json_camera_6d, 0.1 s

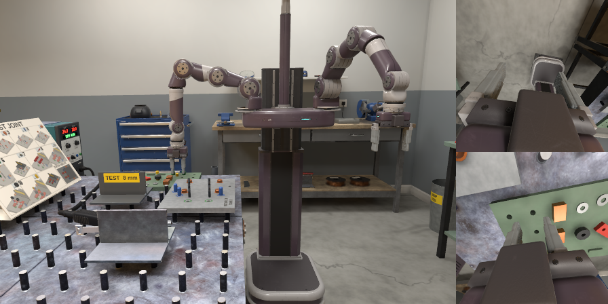R -249 95 1543, 0 98 20, -100 0 1, 43. L 563 -16 1073, 2 98 20, -100 1 3, 94. Base. Camera 481, -2 -98 -19
{"right": {"position": [-0.249, 0.095, 1.543], "rotation": [-0.012, 0.204, -0.979, -1.000, 0.000, 0.013], "gripper": 0.043}, "left": {"position": [0.563, -0.016, 1.073], "rotation": [-0.026, 0.198, -0.980, -1.000, 0.010, 0.029], "gripper": 0.094}, "base": [0.000, 0.000, 0.000]}

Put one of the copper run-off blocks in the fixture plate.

{"right": {"position": [-0.283, 0.094, 1.588], "rotation": [-0.013, 0.195, -0.981, -1.000, 0.006, 0.014], "gripper": 0.043}, "left": {"position": [0.563, -0.016, 1.073], "rotation": [-0.026, 0.197, -0.980, -1.000, 0.009, 0.029], "gripper": 0.094}, "base": [0.000, 0.000, 0.000]}
